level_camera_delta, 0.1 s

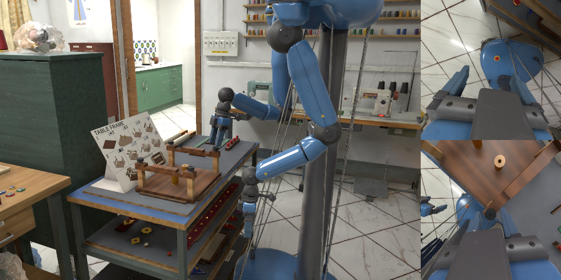R 23 469 1432, -22 97 -12, -52 -1 86, 43. L 151 730 1132, -2 100 0, 12 0 99, 94. Base. Camera 1436, 0 30 95, 100 0 0

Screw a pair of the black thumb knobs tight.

R478483509505479507500 L496430502502490505500 B500500500
